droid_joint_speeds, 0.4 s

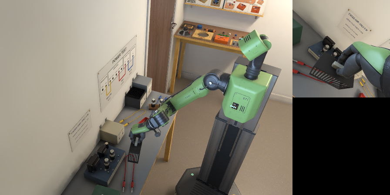R joints 10 38 120 -112 64, 447 -415 229, 2 -9 -100, 41 -91 9, 9, tips 15 34 124, 24 58 125, 6 58 126, -10 43 55. Torso joints 773. Base. Camera 1237 104 1300, -67 -40 -63, -54 84 4

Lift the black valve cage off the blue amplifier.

[-0.51, -0.10, 0.03, 0.41, 0.18, 1.00, 0.000, 0.000, 0.000, 0.000, 0.000, 0.000, 0.001, 0.003, 0.000, 0.000, 0.000, 0.000, 0.000, 0.000, 0.000, 0.000]
